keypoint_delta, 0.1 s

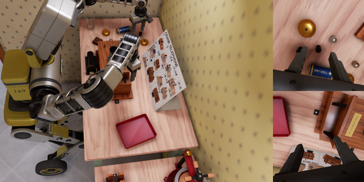R 48 890 696, 0 100 -1, -61 1 80, 66. L 111 1002 1128, 0 100 0, -89 0 -45, 47. Base. Camera 1844, 8 83 56, 99 -10 0

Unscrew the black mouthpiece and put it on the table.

R490498521475500487525500513 L500500500
